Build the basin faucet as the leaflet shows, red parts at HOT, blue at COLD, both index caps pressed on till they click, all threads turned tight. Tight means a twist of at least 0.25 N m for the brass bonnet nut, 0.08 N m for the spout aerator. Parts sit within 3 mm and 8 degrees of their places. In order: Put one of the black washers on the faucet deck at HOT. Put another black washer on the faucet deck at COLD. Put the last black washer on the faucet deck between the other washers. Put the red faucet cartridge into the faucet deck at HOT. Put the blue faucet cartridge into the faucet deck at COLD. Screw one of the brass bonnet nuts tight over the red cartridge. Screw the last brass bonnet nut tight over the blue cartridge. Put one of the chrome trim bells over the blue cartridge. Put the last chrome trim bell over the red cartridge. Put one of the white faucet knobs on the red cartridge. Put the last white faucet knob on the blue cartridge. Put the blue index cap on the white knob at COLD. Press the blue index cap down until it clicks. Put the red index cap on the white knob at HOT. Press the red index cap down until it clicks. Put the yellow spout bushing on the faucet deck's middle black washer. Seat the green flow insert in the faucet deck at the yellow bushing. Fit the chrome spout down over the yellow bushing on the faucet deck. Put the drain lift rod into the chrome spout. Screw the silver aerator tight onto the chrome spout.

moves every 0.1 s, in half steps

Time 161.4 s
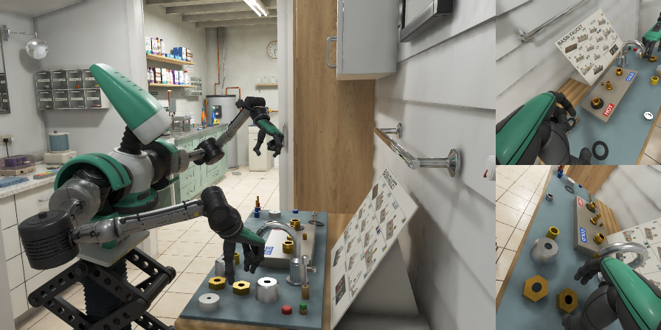C510 R494602474500600500557500582058t515510624i523583625m506584625r490540566l478539560e402566438 L515553603482597481426500567037t515489613i515418614m506456574r490460566l478462559e460557678

hold
L500500500
hold
L500502500
L502522501500498500500
L504548501500494500500
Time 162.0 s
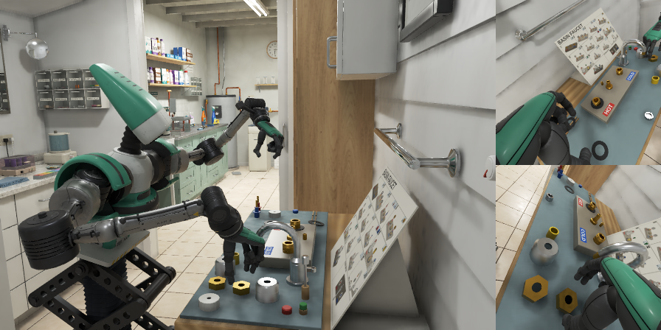C510 R494602474500600501557499582058t515510624i523583625m506584625r490540566l478539560e402566438 L515556603483597481425500566037t515489613i515418614m506456574r490460566l478462559e459558679

L504576500500492500500
L506592500501490498500
L506602500501492498500
L506604500500492500500
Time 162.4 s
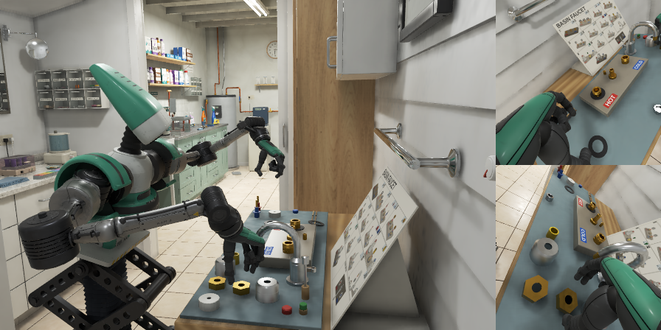C510 R494602474500600501557499582058t515510624i523583625m506584625r490540566l478539560e402566438 L517574603484597480421500562037t515489613i515418614m506456574r490460566l478462559e452561683

L506604500500492500500
L508604501500490500500
L506604500501490498500
L506602500501492498500
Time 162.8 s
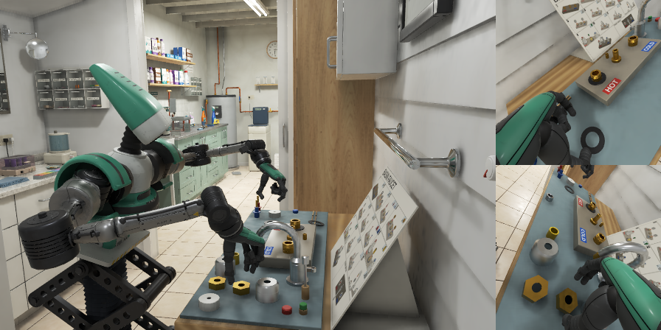C510 R494602474500600500557499582058t515510624i523583625m506584625r490540566l478539560e402566438 L518596603485597479417500556037t515489613i515418614m506456574r490460566l478462559e446563686

L506586500500492500500
L504566500500492500500
L503538499
hold
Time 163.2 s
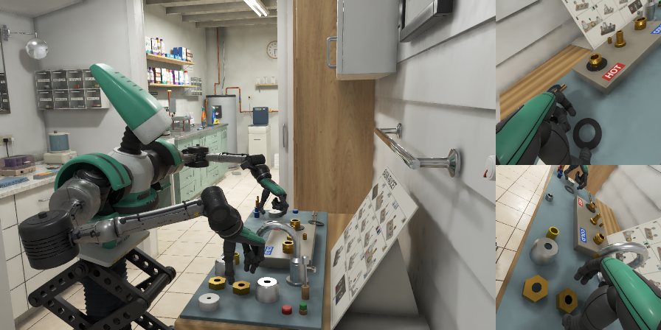C510 R494602474500600500557500582058t515510624i523583625m506584625r490540566l478539560e402566438 L519608603486597478415500553037t515489613i515418614m506456574r490460566l478462559e445564686

hold
hold
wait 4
L498514495
L496530490
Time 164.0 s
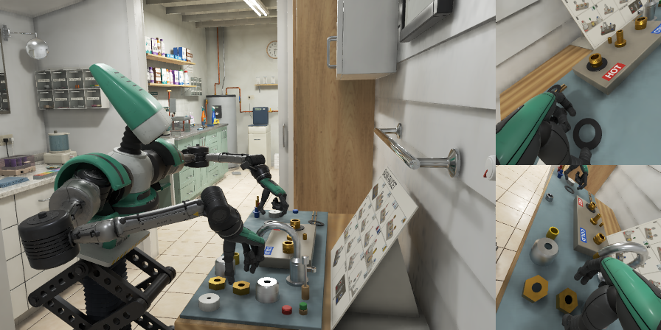C510 R494602474500600500557499582058t515510624i523583625m506584625r490540566l478539560e402566438 L519608603487597478415500553037t515489613i515418614m506456574r490460566l478462559e445564686

L496536490
L498530495
L498518499
hold
